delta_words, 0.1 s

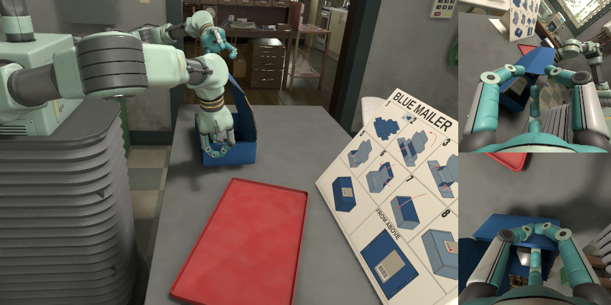R -10 418 787, 13 97 22, -94 5 34, 4, tips 0 -6 147, 6 3 146, -14 11 147. L -10 209 1065, 35 26 -90, -20 -92 -35, 38, tips 0 27 147, 23 -13 146, -24 -13 147. Base. Camera 1308, 2 47 88, 100 -4 0

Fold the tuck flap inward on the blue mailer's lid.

R left 18 down 4 near 1 cw 4 open 2t500517490i481489486m520486487 L right 0 open 1t500500500i501499500m500500500 B500500500
